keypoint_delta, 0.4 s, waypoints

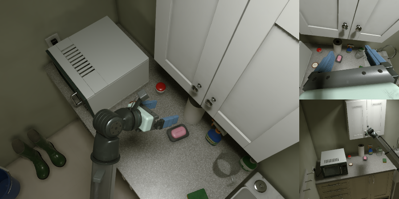R 50 744 323, 73 56 40, 64 -35 -68, 94. Camera 1354, 1 90 44, 100 -1 0

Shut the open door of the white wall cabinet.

done
